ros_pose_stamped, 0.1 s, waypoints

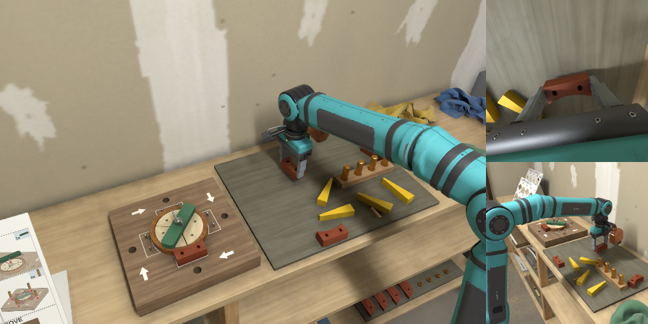R 636 299 918, 0 0 -100, 91 41 0, 75. Camera -212 538 1710, 74 -8 -67, -11 -99 -1
pose: {position: {x: 0.6356, y: 0.2987, z: 0.9183}, orientation: {x: 0.545, y: 0.839, z: -0.001, w: 0.000}}
gripper: {position: 0.0747}

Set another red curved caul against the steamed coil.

pose: {position: {x: 0.6261, y: 0.3165, z: 0.9701}, orientation: {x: 0.543, y: 0.840, z: 0.001, w: 0.000}}
gripper: {position: 0.0647}
